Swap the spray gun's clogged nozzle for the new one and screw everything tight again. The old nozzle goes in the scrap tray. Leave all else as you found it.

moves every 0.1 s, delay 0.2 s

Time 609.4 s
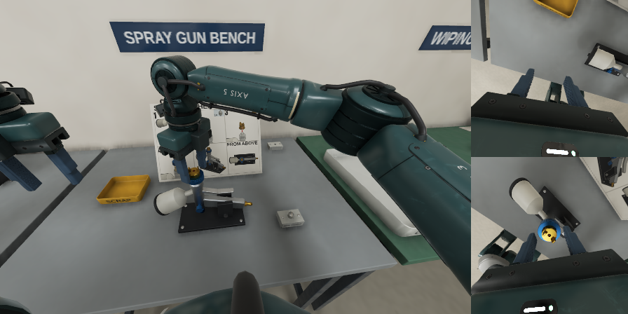C536 R475565326500600500547501588054e546522306 L414554304500600500597500522059e367527251

R500499501500500500460
R500500501500500500460
R500500500500500500460
R500500499500500500460
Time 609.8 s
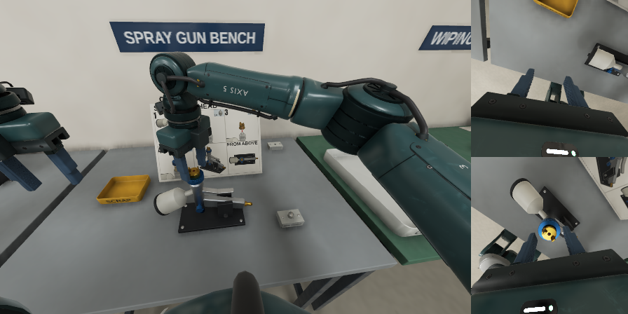C536 R475564326500600499547501588048e546522306 L414554304500600500597500522059e367527251

R500500500500500500466
hold
hold
hold
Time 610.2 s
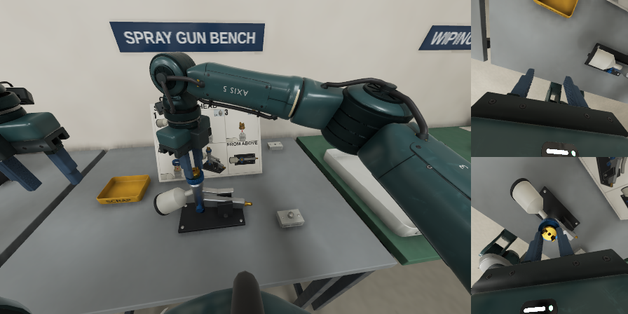C536 R475564326500600500547501588028e546522306 L414554304500600500597500522059e367527251

R500499500
R500497500
R500496500
R500495500
R500495500
R500495500
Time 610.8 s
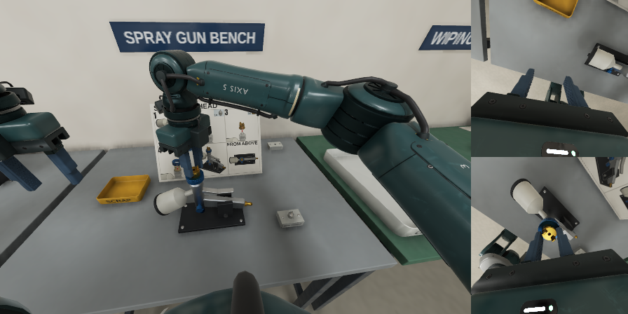C536 R475563326500600499547501588027e546521306 L414554304500600500597500522059e367527251

hold
hold
R500499500
hold
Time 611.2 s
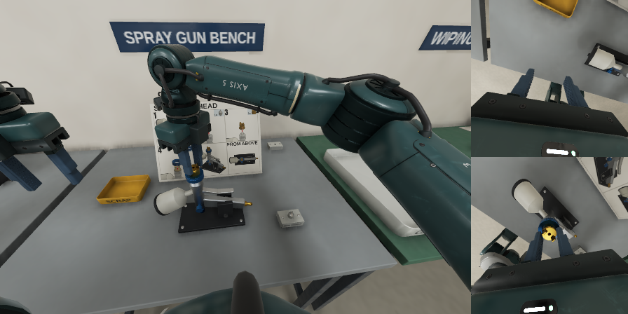C536 R475562326500600500547501588027e545520305 L414554304500600500597500522059e367527251

R500498500 L501500500
R500491500 L508500503500503500500
R502482500500501500500 L518499506500507500496
R511474500501504500500 L530498510500511500500
R522471500501507500500 L539498514500515500496
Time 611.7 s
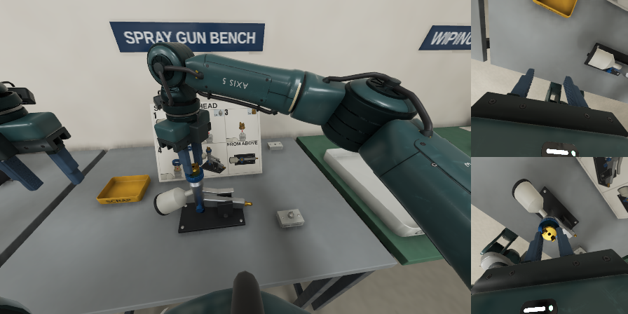C536 R475560326500600499547501588027e545520305 L415554304500600500598500521059e368526252

R536478500500512500500 L545498517500517500500
R547488501499516500500 L548498518500518500497e526464531
R552493502499518500500 L549498518500519499500
R553493501499518500500e549492492 L549498518501519499496
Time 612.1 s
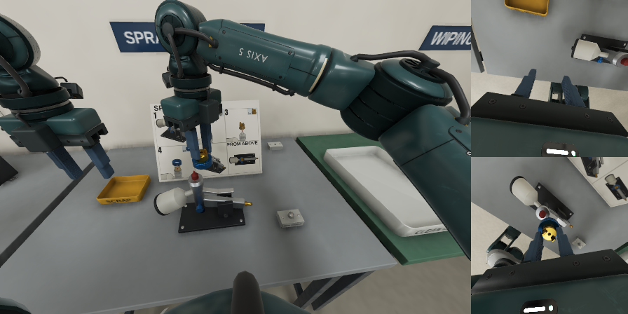C536 R483550326499600501556500583027e553514304 L430553310500600500600500500052e374514263

R552493501500517499500e548491488 L548498518501518499500
R552493500500517499500e545491485 L547498517500518500497
R552493501499518500500e544494483 L547499517500518500500
R552493501499518500500e542493480 L546501517500518499500
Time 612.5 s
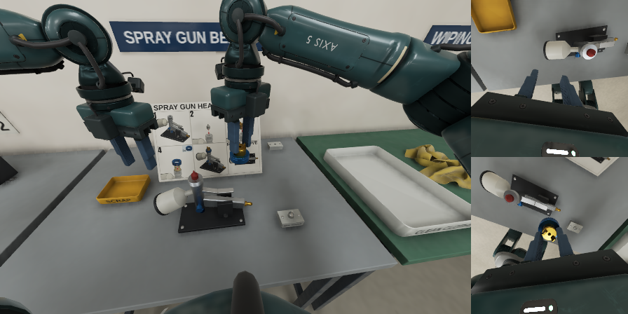C536 R506546326499600500576500565027e574512302 L451552317500600500596500473045e388501277

R551493501500518499500e539495479 L538506514501515499500
R551493501500518499500e537493475 L528510511501511499500
R551493501500518500500e535493472 L515511506501506500500
R551492501500517500500e532497473 L505510502500502500497
